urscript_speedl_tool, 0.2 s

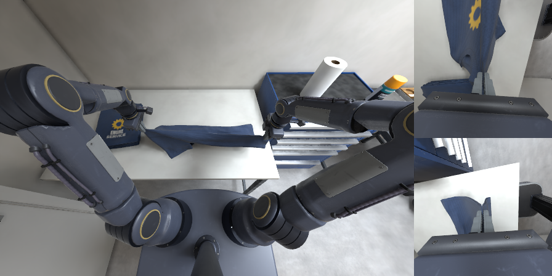R 294 576 376, 1 100 7, -8 7 -99, 3. L -327 571 419, 1 100 7, -7 7 -99, 4. Base. Head 0 57. Camera 1588, 0 84 54, 100 0 0

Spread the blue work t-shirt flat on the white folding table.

speedl(in_tool([0.015, -0.024, -0.180, 0.07, -0.02, -0.05]), a=5) # right
rq_move(253) # right
speedl(in_tool([0.002, 0.017, -0.181, 0.07, -0.01, -0.06]), a=5) # left
rq_move(255) # left
set_base([0.000, 0.000, 0.00])
set_head([0.00, 0.00])
